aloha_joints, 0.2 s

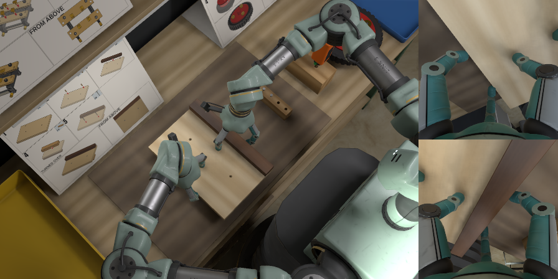R joints 92 20 -105 104 -114 81 -29, 457 -17 70, 0 13 -99, 0 -99 -13, 88, tips 0 -55 147, 47 22 147, -46 16 146. L joints 85 43 -95 112 -122 92 -48, 455 166 71, 0 -12 -99, 1 -99 12, 88, tips 0 56 147, 48 -19 146, -45 -17 146. Torso joints 366. Base. Camera 139 399 1345, 26 -26 -93, -72 -70 0
[1.483, 0.746, -1.658, 1.955, -2.128, 1.605, -0.829, 0.62, 0.000, 0.056, 0.147, 0.048, -0.019, 0.146, -0.045, -0.017, 0.146, 1.605, 0.346, -1.827, 1.810, -1.993, 1.413, -0.512, 0.62, 0.000, -0.055, 0.147, 0.047, 0.022, 0.147, -0.046, 0.016, 0.146, 0.366, 0.000, 0.000, 0.000]

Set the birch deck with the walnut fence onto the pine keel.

[1.484, 0.737, -1.670, 1.950, -2.139, 1.617, -0.822, 0.60, 0.000, 0.047, 0.147, 0.048, -0.026, 0.147, -0.047, -0.019, 0.146, 1.606, 0.338, -1.834, 1.804, -1.994, 1.422, -0.510, 0.63, 0.000, -0.049, 0.147, 0.048, 0.028, 0.147, -0.050, 0.021, 0.147, 0.365, 0.000, 0.000, 0.000]
